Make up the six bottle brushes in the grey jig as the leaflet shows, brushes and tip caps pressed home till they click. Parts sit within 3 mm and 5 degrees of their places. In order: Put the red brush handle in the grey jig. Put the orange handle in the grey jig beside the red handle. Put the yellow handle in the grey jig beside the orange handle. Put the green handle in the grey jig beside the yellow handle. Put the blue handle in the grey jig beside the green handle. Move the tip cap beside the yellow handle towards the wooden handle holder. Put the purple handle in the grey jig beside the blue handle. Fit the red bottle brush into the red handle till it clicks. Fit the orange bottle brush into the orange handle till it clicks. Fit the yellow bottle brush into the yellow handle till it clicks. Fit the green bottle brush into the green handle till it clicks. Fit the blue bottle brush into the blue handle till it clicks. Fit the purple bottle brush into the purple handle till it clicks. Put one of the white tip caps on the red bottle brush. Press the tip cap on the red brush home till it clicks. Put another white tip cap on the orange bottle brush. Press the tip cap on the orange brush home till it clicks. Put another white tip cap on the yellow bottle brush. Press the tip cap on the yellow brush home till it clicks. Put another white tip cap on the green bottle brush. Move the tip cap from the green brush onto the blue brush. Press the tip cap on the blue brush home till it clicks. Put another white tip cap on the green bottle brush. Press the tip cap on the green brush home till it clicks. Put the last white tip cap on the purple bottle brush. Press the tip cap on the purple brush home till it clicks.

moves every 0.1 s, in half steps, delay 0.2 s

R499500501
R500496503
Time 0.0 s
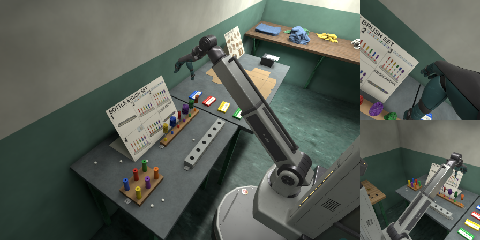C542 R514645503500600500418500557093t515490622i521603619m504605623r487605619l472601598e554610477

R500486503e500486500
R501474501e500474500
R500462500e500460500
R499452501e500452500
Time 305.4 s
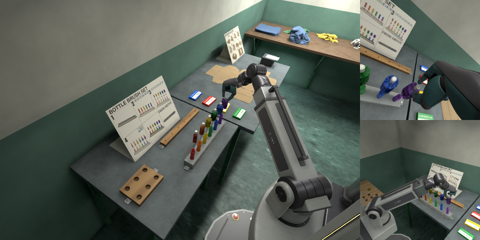C542 R574664481500600500437500577007t515529622i515568623m507534580r492530571l482531564e599625440

R499476501m499501504r500501502l500501502
R499472501l500501502
R500482506m500500502r500500503l500500504
R500490508r500500502l500500504
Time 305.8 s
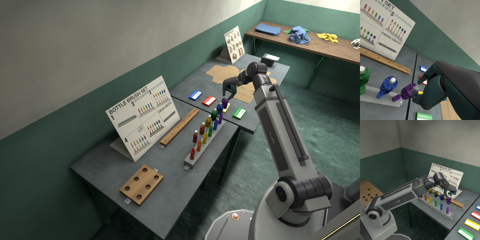C542 R574660481500600500437500577009t515528622i515567623m506536585r492531576l482532567e599621440

Rl500500502
R499500501l500500501
hold
hold
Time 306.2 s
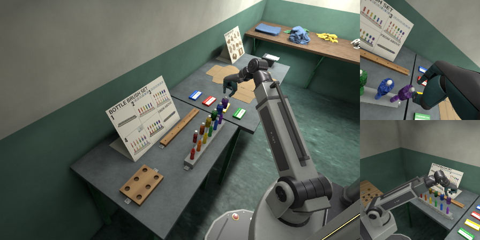C542 R574658482500600500437500577009t515528622i515567623m506536587r492532578l482532570e599620441

Rt500505500i502497500
Ri502495499
Rt500505500
Rt500505500i501496500
Rt501506500i501498500
Rt501506500i501498500
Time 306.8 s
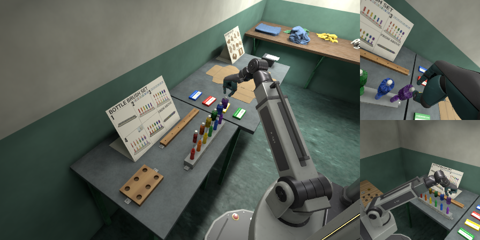C542 R574658482500600500437500577001t515533622i517563622m506536587r492532578l482532570e599620441

Rt501506499i501497499
Ri501495499
Ri501497499
Ri501498500
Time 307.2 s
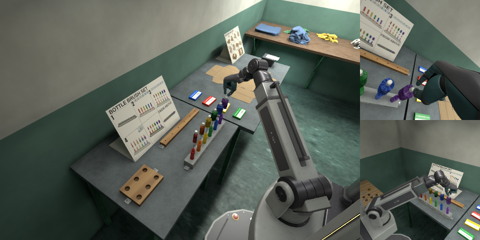C542 R574658482500600500437500577000t516540622i518559622m506536587r492532578l482532570e599620441

Ri501498500
hold
Ri501497499
hold
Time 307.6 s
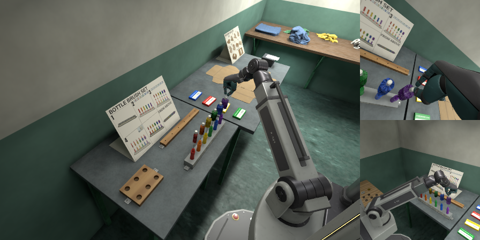C542 R574658482500600500437500577000t517540621i520556621m506536587r492532578l482532570e599620441

R500506500
R500524500i501498500
R500540500
R499530501
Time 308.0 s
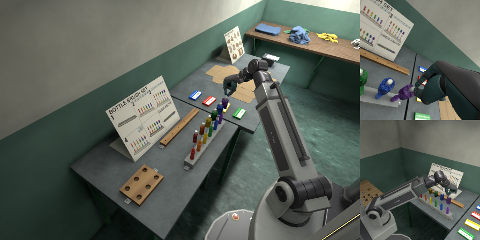C542 R574661482500600500437500577000t517540621i521554621m506536587r492532578l482532570e600622441

R499516501t500503500i500501501
hold
hold
R499502501t500501500i500501500
R499488501t500499500i500499500
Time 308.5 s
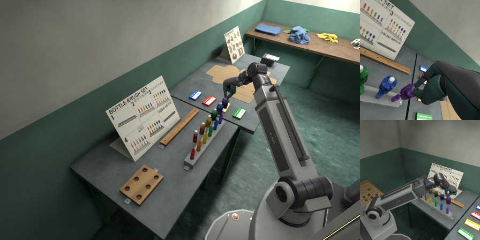C542 R574663482499600501437499578000t516540622i521552620m506536587r492532578l482532570e600624441

R503472500i500499500
R509456495t500497500i499503501
R526442481t499494500i498508502
R542434472t499490500i497510502
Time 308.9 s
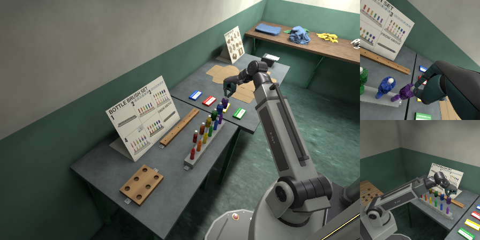C542 R575658482500600500437500577000t516539622i521553620m506536587r492532578l482532570e600619440

R546436467t499488500i497511502
R545444472t500488500i497511501
R535458478t500488500i497512501
R523470487t500488500i498512500
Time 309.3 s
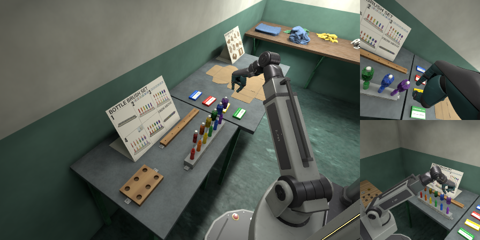C542 R584644475500600501437499578007t515528622i518564623m506536587r492532578l482532570e609607435

R511484495t500488500i499512500
R501496499t499488500i499511500
Rt500492500i500508500
Rt500496500
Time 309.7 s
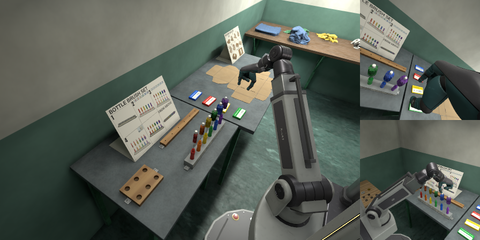C542 R589639472500600500437499577028t515514622i516578623m506536587r492532578l482532570e611604433

R499500501t500500499i500502500
Rt500501500
Rt500501500
hold
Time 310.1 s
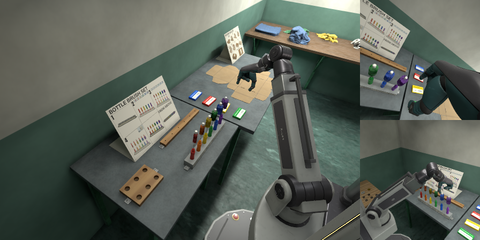C542 R589639472500600500437500577036t515509622i516584623m506536587r492532578l482532570e611604433

hold
hold
hold
hold
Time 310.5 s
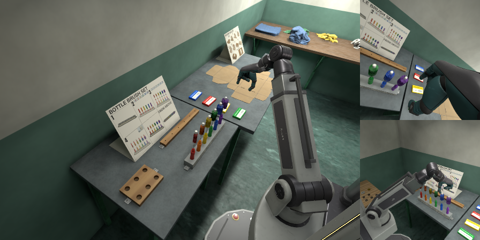C542 R589639472500600500437500577036t515510622i516584623m506536587r492532578l482532570e611604433

hold
hold
hold
hold
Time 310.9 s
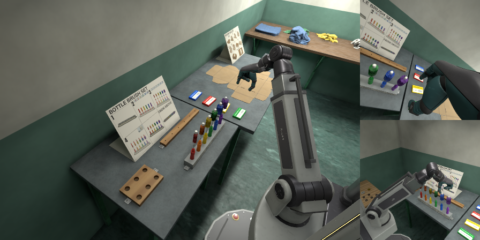C542 R589639472500600500437500577036t515510622i516584623m506536587r492532578l482532570e611604433

done
